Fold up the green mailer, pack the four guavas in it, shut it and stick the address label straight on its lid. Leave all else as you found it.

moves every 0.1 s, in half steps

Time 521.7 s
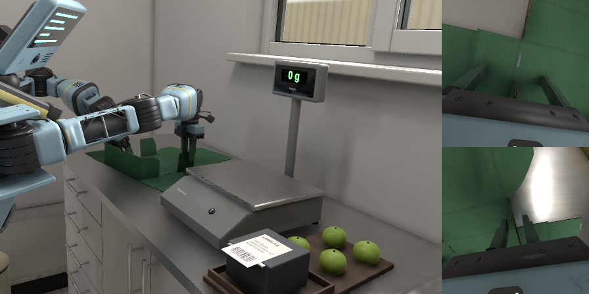C514 R474602605502600499571498429025e448552532 L414614625529592527569500427110e330546642

hold
R501502502500500500496
hold
R504502503500500500496
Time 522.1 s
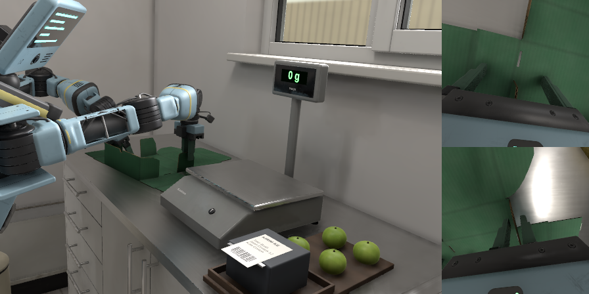C514 R474602604502600499571498430017e449552532 L414614625529592527569500427110e330546642

hold
R502504503498500501496
hold
R502502503500500500497
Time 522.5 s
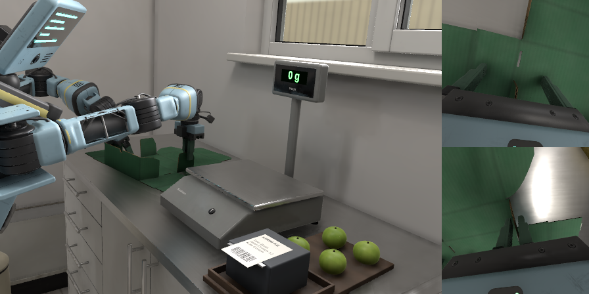C514 R474602605502600498571498429010e448552533 L414614625529592527569500427110e330546642

hold
R503502501500500500497
hold
R504504503498500501497
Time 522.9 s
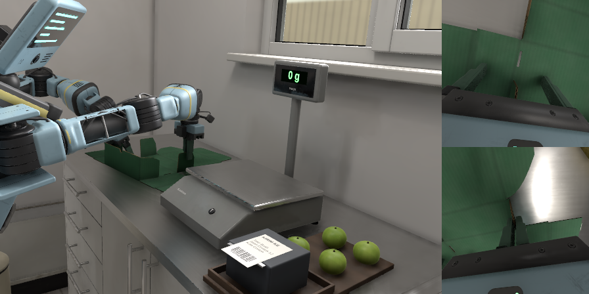C514 R474602605502600499571498430006e449552532 L414614625529592527569500427110e330546642

hold
R508504498
hold
hold
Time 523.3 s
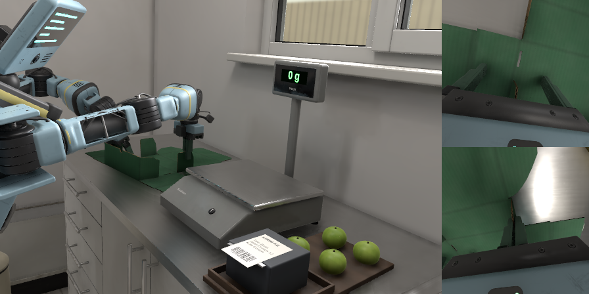C514 R473602605501600499571499430003e448552533 L415614625529592527569500427110e330546642

R501496490496500500506
R493488483490500503500
R481480474485498510500
R470478471483498514500
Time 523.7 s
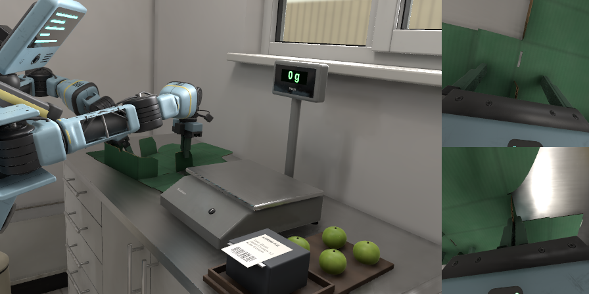C514 R471599601497600494570498429004e449551532 L415614625530592526567499426109e330546642

R465482467480498518500
R461488467478498522506
R456496467479498523500
R458502470482496521500
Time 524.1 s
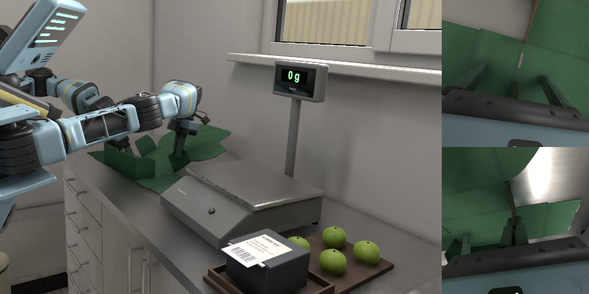C514 R464597594485597480570496429005e449551532 L415614625530592527568500426110e330546642

R467506477494496510500
R472510486508498498506e546482447
R474510487517498489500
R475516489519498485500
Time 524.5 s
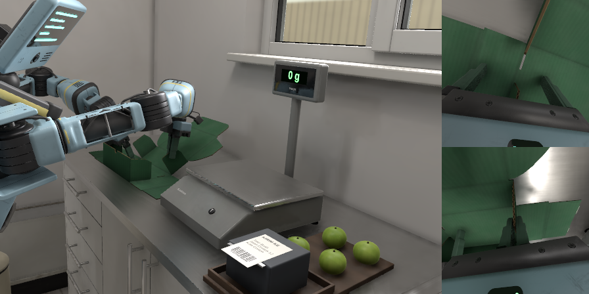C514 R460598590493599487570496429006e456547522 L415614625529592527568500427110e330545642

R478522489521498484500
R481526490523498483500
R482532492523496483500
R483536494522496481500
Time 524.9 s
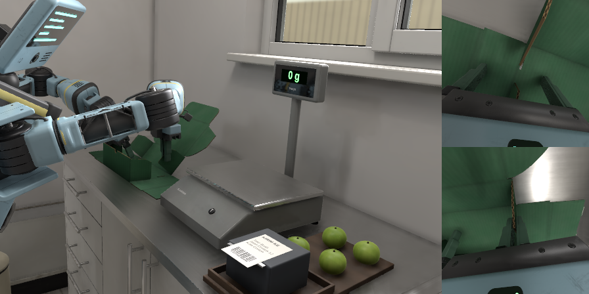C514 R457600587509599504570496429006e463543509 L415614625529592527568500427110e330546642

R484536495519496485506
R486538496517496489500
R489538497512498493500
R490538499
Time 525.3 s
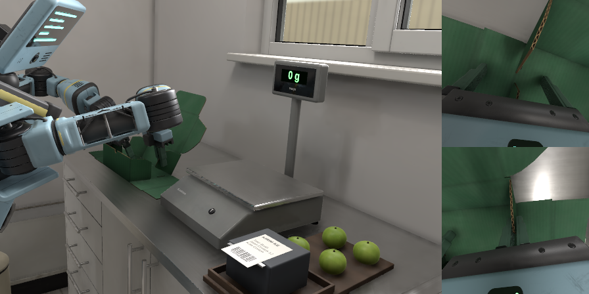C514 R455604585520597515570497428006e465543503 L415614625529592527568500427110e330546642

R491538500
R490536499e502506499
R492528502e500502500
R494520506499496503500e500508504
